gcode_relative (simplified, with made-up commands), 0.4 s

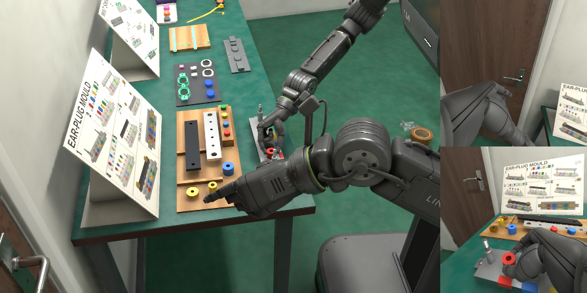R 404 -74 38, -1 71 -71, 100 2 1, 10, tips 13 23 104, 13 55 105, 6 38 53, -9 35 47, -18 35 43. L 500 332 341, 43 -61 -67, -82 -57 0, 61, tips 13 11 103, 13 -89 104, 5 -37 63, -9 -34 56, -18 -33 50. Base. Camera 494 777 812, 4 -75 -66, -100 1 -7

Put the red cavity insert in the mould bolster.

T1 G91 G1 X-0.1 Y-0.2 Z-3.6 A0.1 B0.1 C0.1 S0.0
T2 G91 G1 X0.0 Y0.0 Z0.0 A0.0 B0.0 C0.0 S60.4
